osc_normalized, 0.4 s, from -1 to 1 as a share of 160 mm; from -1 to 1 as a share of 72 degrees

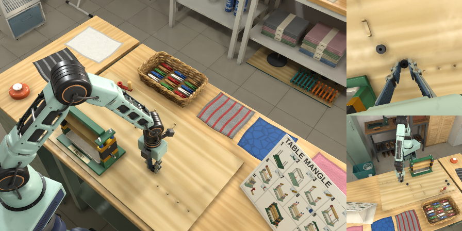R 352 -328 38, -1 0 -100, -26 -97 0, 25. Base. Camera -270 -619 1253, 58 20 -79, 37 -93 3

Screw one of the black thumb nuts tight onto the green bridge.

[-0.001, 0.018, 0.353, 0.000, 0.000, 0.000, 0.74, 0.000, 0.000, 0.000]
